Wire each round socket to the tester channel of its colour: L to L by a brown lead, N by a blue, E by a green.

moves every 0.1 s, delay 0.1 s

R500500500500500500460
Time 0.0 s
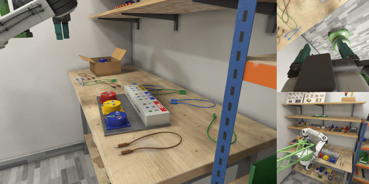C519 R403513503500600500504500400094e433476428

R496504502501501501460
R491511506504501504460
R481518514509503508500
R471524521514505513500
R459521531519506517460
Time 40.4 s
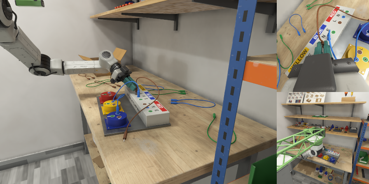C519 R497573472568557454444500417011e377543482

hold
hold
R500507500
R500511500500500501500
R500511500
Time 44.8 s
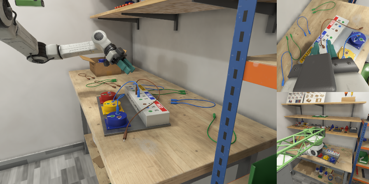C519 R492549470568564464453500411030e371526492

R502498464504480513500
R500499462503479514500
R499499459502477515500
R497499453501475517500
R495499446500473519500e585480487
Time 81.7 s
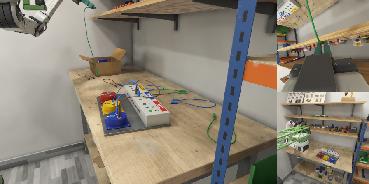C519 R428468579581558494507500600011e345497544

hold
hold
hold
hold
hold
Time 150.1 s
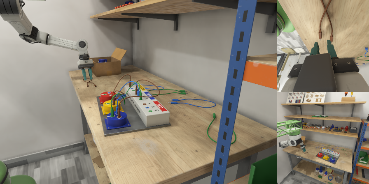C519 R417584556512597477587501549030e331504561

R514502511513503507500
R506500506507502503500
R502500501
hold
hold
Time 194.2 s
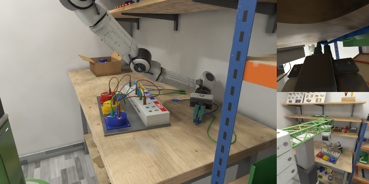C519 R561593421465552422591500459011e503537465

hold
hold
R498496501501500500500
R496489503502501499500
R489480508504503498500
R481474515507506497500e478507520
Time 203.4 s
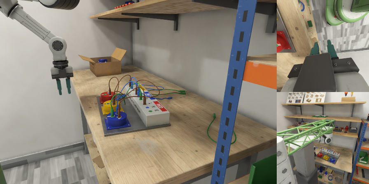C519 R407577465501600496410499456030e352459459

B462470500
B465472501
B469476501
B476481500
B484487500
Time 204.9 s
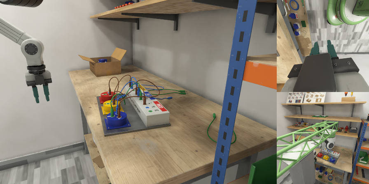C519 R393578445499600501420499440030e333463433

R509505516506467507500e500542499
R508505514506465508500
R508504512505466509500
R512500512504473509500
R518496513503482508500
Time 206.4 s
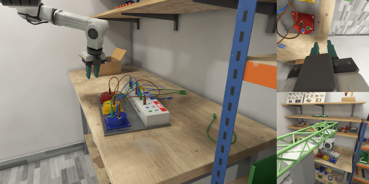C519 R445557477478592531417499444030e380479479

R562490522504527501500e545500513
R564494520504526501500e540517508
R565498518504525500500e538524504
R565500516504525500500e537519503
R566501513505525499500e539511502
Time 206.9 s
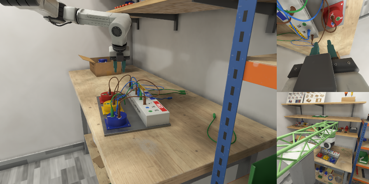C519 R479553488494590544401499489030e404482486

R566502511505525499500e537509501
R566506509504525499500
R565510507504524498500
R562518504504522497500
R558526501503521498500
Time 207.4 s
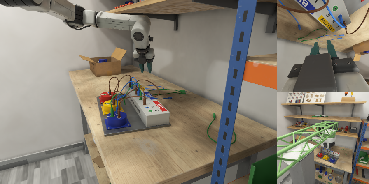C519 R515556492516586549406499533030e425486486

R553536499503519498500
R547542498503517497500
R538545498502515498500
R531542498501512498500
R521533498501508498500
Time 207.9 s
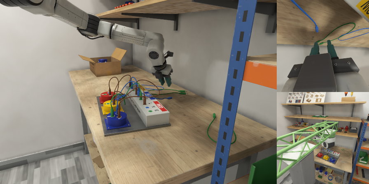C519 R540576492533583544421499561030e443496480

R511522498501505499500
R504510500500502499500
hold
R499500501
hold
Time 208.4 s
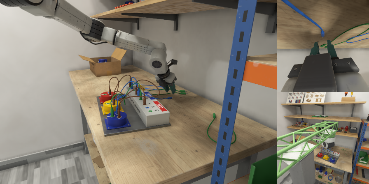C519 R545584491537582543425500566030e448502477

R499501500500501500500
R496506498500504500500
R493512497500507500500
R494518498500507500500
R497521500500505500500
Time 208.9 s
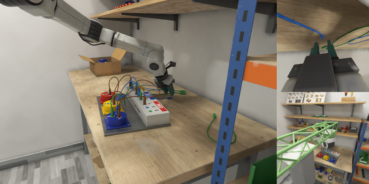C519 R544587491540582540429500571030e446503477

R500517500
R501510501500501500470
R501505501500500500500
hold
hold
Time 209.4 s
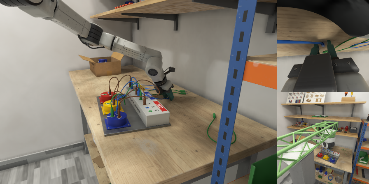C519 R544594491541582539432500573030e446507476

R500502500
hold
hold
hold
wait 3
R501495500
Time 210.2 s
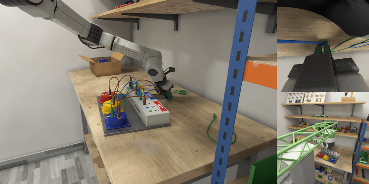C519 R543594491541582539432500573011e446507476

R500487500
R494473503498497502500
R486462505496492504500
R475457510492486507500
R464457513489480509500e486472513
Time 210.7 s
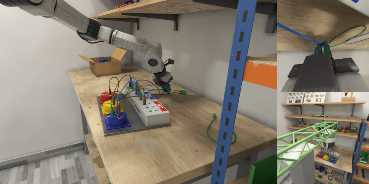C519 R540581492535585538426500568011e443501479

R455460515485475510500e483474512
R450464515482472510500e480480510
R448466515480470509500e474484509
R448467512479470507500
R449471506478470505500
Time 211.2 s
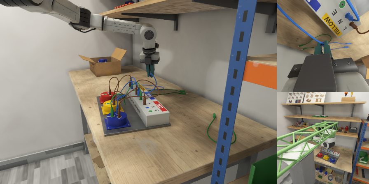C519 R515562500506598519403501525011e432489485

R450476499478470503500
R452484489478470500500
R455490480478470497500e449518494
R460495470478470495500e446523489
R466497464479470493500
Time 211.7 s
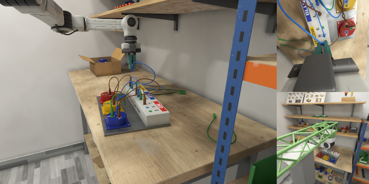C519 R490552495506598482404501471011e410492485

R470500459480471491500
R473502457481471489500
R475504456483470486500
R476506458485470485500e441551434
R478509461487472484500e447546425
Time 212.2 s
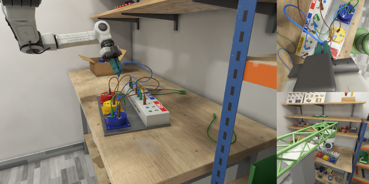C519 R475553473542583463434500425011e378514467

R481514465489475485500e453534424
R485524474493481488500e468527433
R489533483496488491500e484523444
R497536490498494495500
R504533495
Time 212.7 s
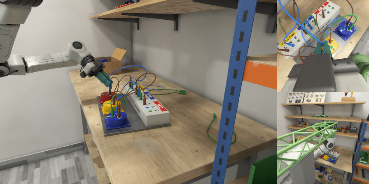C519 R467565459570565473464500407011e358532431

R506523497
R505512498500500501500
R503504499
hold
R500500500
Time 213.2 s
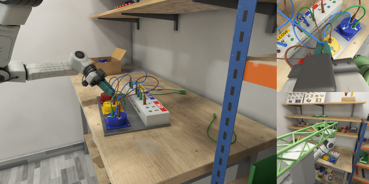C519 R470574458570566473465499406011e360536426

hold
hold
R499502499
R499504498
R499506498
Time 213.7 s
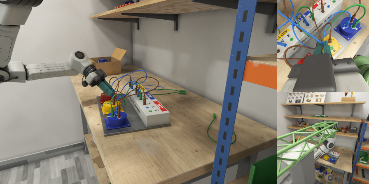C519 R469575458570566473465499406011e360536426

R499507499
R499506500
R500504500
R500503500
hold
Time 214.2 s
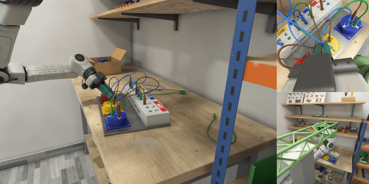C519 R469577457571565473465499406011e361537425

R500501500
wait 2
R500505500
R499509500
R499512500
R499514500
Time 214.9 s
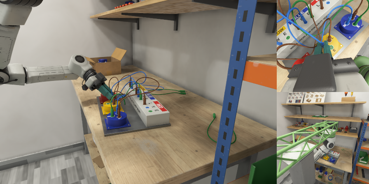C519 R469579457571565473465499406011e361538424

R499512500
R499511500
hold
hold
R499504500
R499499500
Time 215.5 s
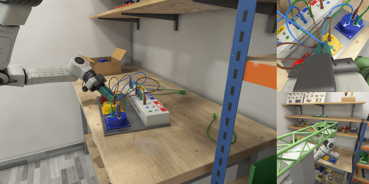C519 R469580457572564473465500406011e361538423

R499498500
hold
hold
R499497500500500500510
R499497500500500500508
hold
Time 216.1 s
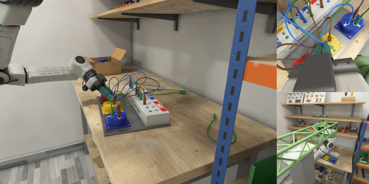C519 R469580457571566473465499406011e361538424

hold
hold
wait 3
Re504506495
Re510514486
R500500500e516520480
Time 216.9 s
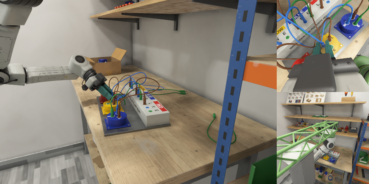C519 R469579457571566473465499406019e361538424

Re519521479
Re521520480
Re522518481
Re517513487
hold
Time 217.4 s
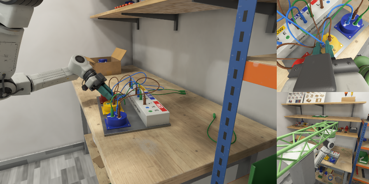C519 R469579457571565473465499406019e371549413

hold
hold
R496496501e491493505
R491489503500500500503e483487511
R487476505e482486512
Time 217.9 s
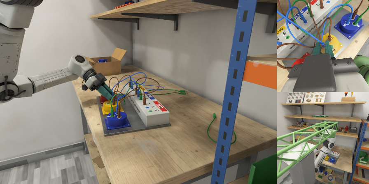C519 R469579457571565473465499406019e372549412

R487463506500500500508e486488511
R491452504500501500500
R498446500500502501503
R512453494502506505500
R525464488505511510500
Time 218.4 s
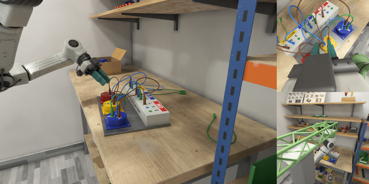C519 R463558460570566472464499407029e365542421

R535480484507516513500
R539491483508518514500
R541498482510519514500
R543502482512519514500
R545504482513520514500
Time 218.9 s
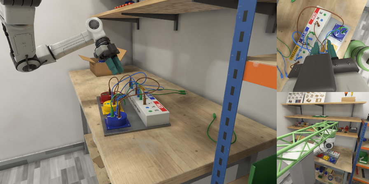C519 R481548452543584466439499421029e381529456

R547507481514521513500
R549510481516522512500e586465534
R552510481519523511500
R556509481521525510500
R558507481522525509500
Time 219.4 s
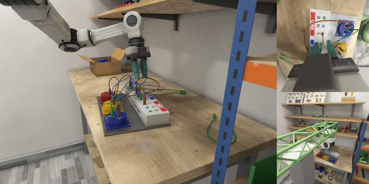C519 R507552443509598483413499450029e424511478

R559506482522525507500
R558510483522524505500
R556516483522523503500
R555524484522523500500e562484459
R554530485521523498500
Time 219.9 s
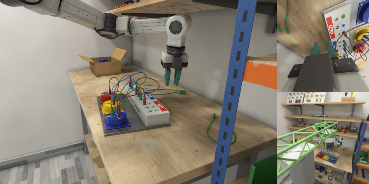C519 R538557433497598522400499492029e471496467

R553534485520522497500
R553537485520521496500
R550536485518520494500
R546533487516518494500
R535526490513515495500
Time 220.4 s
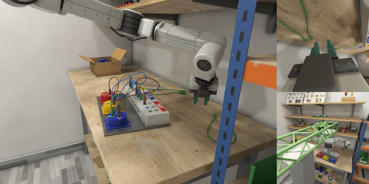C519 R566574425517583553405500530029e494497440

R523519493509510496500
R512511497504506497500
hold
hold
hold
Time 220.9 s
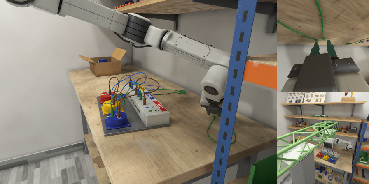C519 R578583421531574560411500545029e499501428

hold
hold
R504503509500498500500
R509507519500495500500
R514511526500493500500
R516515528500492500500
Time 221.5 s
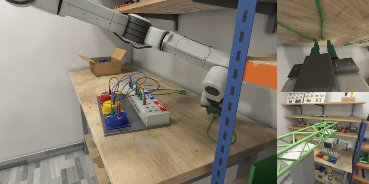C519 R580584426528574561409500542029e499502426

R512517524500494500500
R507516516500497500500
R503512508
R501508504500500499471
R501504502
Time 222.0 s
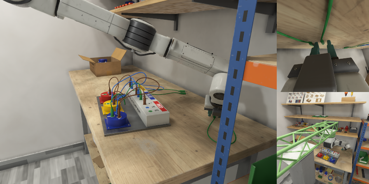C519 R585592436522574563406499534029e501506413

hold
R500502500
R500502500500500500500
hold
hold
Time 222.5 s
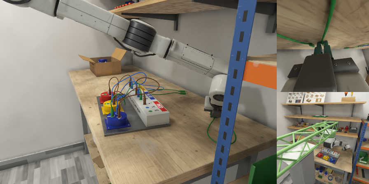C519 R585593436523574564406500534011e501507411

hold
R495499501
R488497501
R479497502e491496539
R474499501
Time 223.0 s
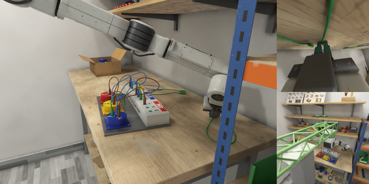C519 R583593437523574564406500534011e500507417

R478501502
R487503501500499501510
R495502500
R498501499500500500500
hold
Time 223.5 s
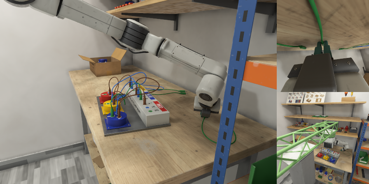C519 R575593437523574564406500534011e496506429

hold
hold
R499501501501500500500
R500500502507500498500
R500500503513500496500
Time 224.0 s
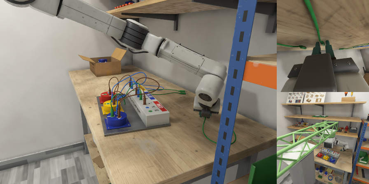C519 R574593437523573564406500534020e496506429

R501500503516500494500
R501499503516500494500
R501500503510500496500
hold
hold
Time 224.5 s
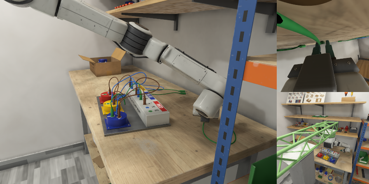C519 R575593437529554579406500534021e498509420

hold
R500501501500500500479
R500502501
hold
hold
hold
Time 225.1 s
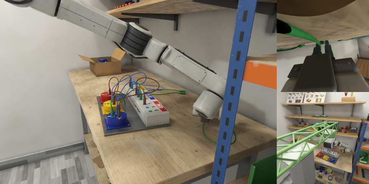C519 R575593438529553580406500534013e498509419

hold
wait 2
R500497502499499501500
R498491506498497501500
R493482516494492501500
R488477526490487502500
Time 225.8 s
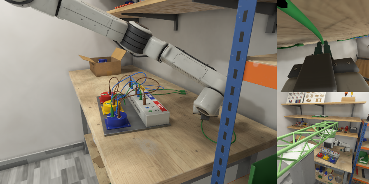C519 R574590440526555579405500531011e498508421

R483476540485480503500
R478478549480475503500e490481539
R476479554478472501500
R476480554477471499500
R474481552477470497500
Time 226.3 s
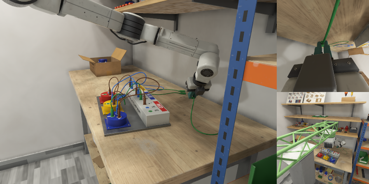C519 R563579463494579561401500490011e493499440

R472480550478470494500
R468479545480471491500
R462479539481471489500
R456478529482471487500e439503550
R450478518483471486500e426510547
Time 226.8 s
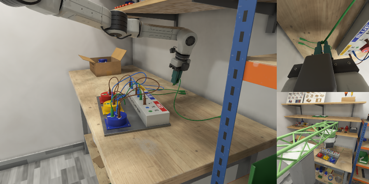C519 R546568487486597519421500439011e477496462

R446478507485471484500e415519539
R444478498486471482500e408527527
R444478493488471481500
R444481491490471480500
R445487490493472479500
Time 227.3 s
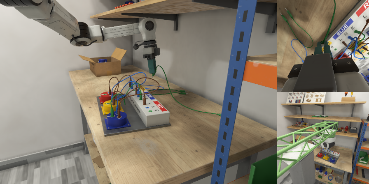C519 R517556489517598494464500407011e431507479

R448495491495473480500
R457511495497478483500e436545457
R468526498499483487500e454540455
R482535498500490493500
R493537498500496497500
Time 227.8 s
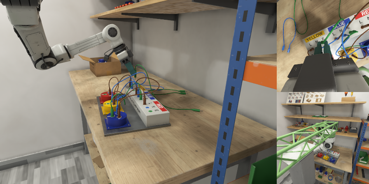C519 R494560487548588502504500400011e393530461

R498530499
R499518500
R500508500
hold
hold
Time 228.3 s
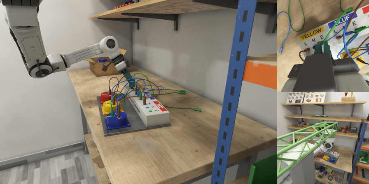C519 R493571486549587503506500400011e390538453

hold
R499492499
R498484498
R496478498
R496474498
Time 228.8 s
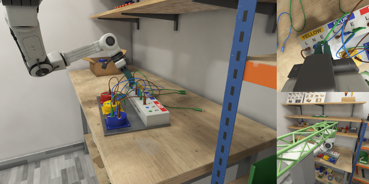C519 R492567486549587502506499400011e390537454

R496472498
R495472498
R494474498e495488509
R492478497e493489507
R486489496
